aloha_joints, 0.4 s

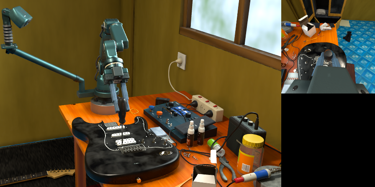R joints 8 24 84 6 28 -7, 455 -97 913, 69 -5 -72, -8 -100 -1, 23. Camera 1474 -485 1359, -86 38 -34, 40 92 3
[0.147, 0.423, 1.462, 0.102, 0.496, -0.130, 0.28]

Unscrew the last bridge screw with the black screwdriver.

[0.375, 0.641, 1.000, 0.588, 1.013, -0.968, 0.00]
